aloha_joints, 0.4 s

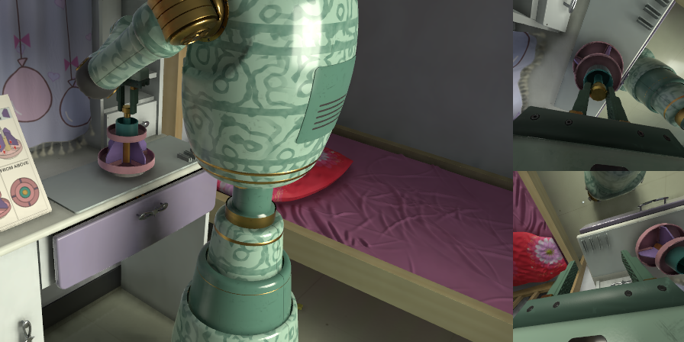R joints 57 51 -75 122 99 -110 107, 354 -212 212, 0 -1 -100, 6 100 -1, 80. L joints 53 2 -61 78 89 -127 28, 448 -14 194, 0 0 -100, -98 -22 0, 28. Torso joints 425. Base. Camera -647 1036 752, 48 -77 -43, -82 -57 11
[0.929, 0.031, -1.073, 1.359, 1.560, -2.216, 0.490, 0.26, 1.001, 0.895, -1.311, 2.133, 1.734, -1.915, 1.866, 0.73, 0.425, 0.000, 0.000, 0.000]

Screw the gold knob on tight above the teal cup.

[0.924, 0.032, -1.072, 1.358, 1.546, -2.203, -0.396, 0.01, 1.002, 0.895, -1.310, 2.131, 1.736, -1.916, 1.864, 0.73, 0.425, 0.000, 0.000, 0.000]
